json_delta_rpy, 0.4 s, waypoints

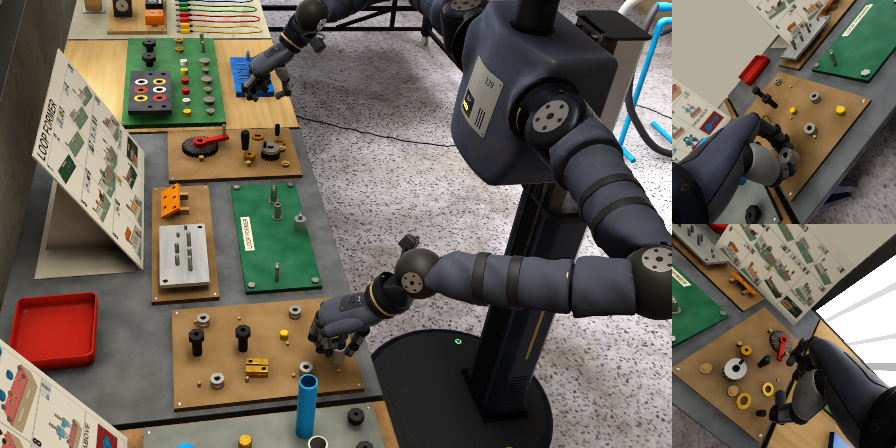R 472 -367 112, 0 0 -100, 99 16 0, 25, tips 16 19 107, 16 75 108, 6 44 74, -10 40 67, -21 39 59. L 450 350 40, 0 0 -100, -94 35 0, 16, tips 16 -30 124, 24 -61 126, 6 -61 126, -10 -40 61, -21 -40 55. Base. Camera 685 1109 890, -21 -77 -60, -97 21 8

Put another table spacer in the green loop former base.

{"right": {"position": {"x": -0.3, "y": -0.1, "z": 0.2}, "thumb": {"thumb_x": 0.2, "thumb_y": -0.4, "thumb_z": -0.2}, "index": {"index_x": -0.1, "index_y": 0.3, "index_z": -0.2}, "middle": {"middle_x": 0.0, "middle_y": 0.0, "middle_z": -0.1}, "ring": {"ring_x": -0.1, "ring_y": -0.4, "ring_z": 0.7}, "little": {"little_x": 0.4, "little_y": -0.5, "little_z": 0.5}}, "left": {"position": {"x": 17.5, "y": -53.6, "z": 45.8}, "grip": 0.01, "thumb": {"thumb_x": 0.8, "thumb_y": -14.0, "thumb_z": -4.0}, "index": {"index_x": -1.6, "index_y": 7.9, "index_z": -2.3}, "middle": {"middle_x": -0.2, "middle_y": 7.9, "middle_z": -3.1}, "ring": {"ring_x": 0.1, "ring_y": -0.9, "ring_z": -4.6}, "little": {"little_x": -0.3, "little_y": -0.8, "little_z": -3.2}}}
